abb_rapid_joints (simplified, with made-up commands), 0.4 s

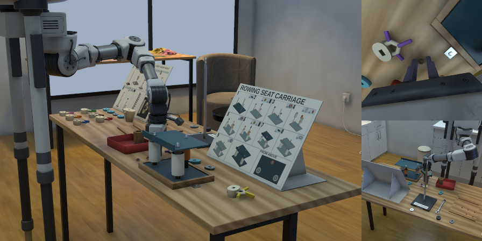R joints -23 96 113 129 100 68 -68, 523 -219 13, 0 0 -100, -62 -78 0, 24. Torso joints 592. Base. Camera -299 -1731 539, 51 83 -23, 85 -52 0
MoveAbsJ [-22.6,96.3,113.4,128.5,99.8,68.0,-68.0], v10, fine, tool0;
g_MoveTo 23.7;
Set_torso [592.2];
Set_base [0.0,0.0,0.0];

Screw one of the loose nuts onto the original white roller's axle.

MoveAbsJ [-22.6,96.3,113.4,128.5,99.9,68.0,-68.1], v10, fine, tool0;
g_MoveTo 6.8;
Set_base [0.1,-0.1,0.0];
